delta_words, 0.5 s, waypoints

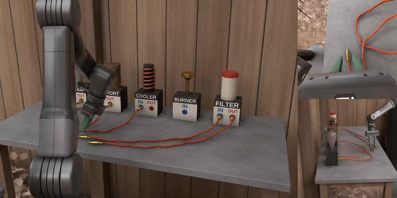R -254 536 1218, -38 92 8, 20 0 98, 30. Base. Camera 589, 0 33 94, 100 1 0

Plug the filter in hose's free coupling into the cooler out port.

R left 1 down 39 away 1
